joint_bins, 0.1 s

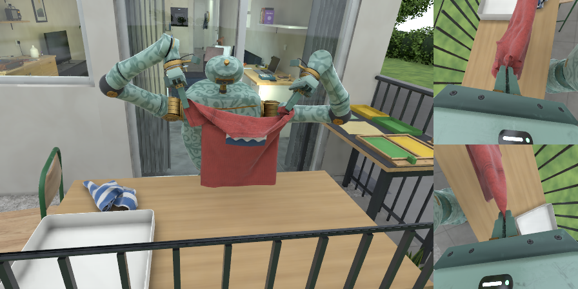R joints 145 47 -74 109 -101 116 -56, 449 -152 1177, 36 32 -88, 93 -6 36, 3. L joints 117 59 -41 112 158 -121 20, 443 218 1176, 35 -56 -75, -93 -12 -35, 4. Torso joints 177. Base. Camera 1360 -95 1461, -90 6 -43, 4 100 4

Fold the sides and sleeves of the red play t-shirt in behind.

129 130 129 132 129 130 129 12 125 130 132 131 131 127 131 0 128 128 128 128
